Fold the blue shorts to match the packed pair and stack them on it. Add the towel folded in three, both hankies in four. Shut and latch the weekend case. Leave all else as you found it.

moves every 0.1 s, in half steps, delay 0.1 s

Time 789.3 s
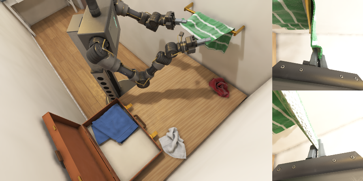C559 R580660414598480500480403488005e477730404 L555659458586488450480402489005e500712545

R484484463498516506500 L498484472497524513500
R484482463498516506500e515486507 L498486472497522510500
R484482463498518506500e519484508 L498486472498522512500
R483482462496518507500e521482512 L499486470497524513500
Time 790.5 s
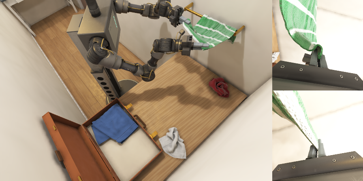C559 R570650393595491470489401496005e488720412 L555650441557500418500400500005e510693547

R498496487
hold
hold
hold
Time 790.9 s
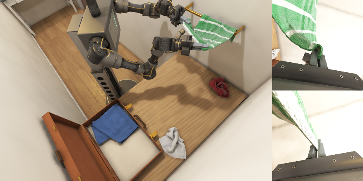C559 R569649392594492467491400497005e489717414 L555649440554500416501400501005e511691546

hold
R501500496
B500500499
B500500498
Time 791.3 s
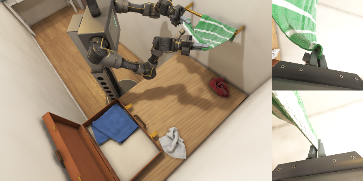C559 R569649392594492467491400497005e489717414 L555649440554500416501400501005e511691546

B500500496
B500500495
B500500494
B500500493
